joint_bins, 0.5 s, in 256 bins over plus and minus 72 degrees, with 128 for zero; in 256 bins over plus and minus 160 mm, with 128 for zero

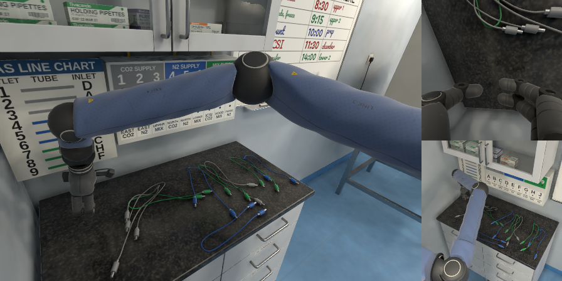R joints 103 2 -120 59 -65 8 6, 1041 45 95, 31 -7 -95, -77 57 -29, 28, tips 0 -28 159, 15 22 161, -15 22 160. Torso joints 683. Base. Camera 412 259 644, 50 -73 -47, -80 -59 7

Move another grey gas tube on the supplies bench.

140 148 117 156 135 137 65 28 128 132 128 128 126 127 128 125 128 128 128 128 128
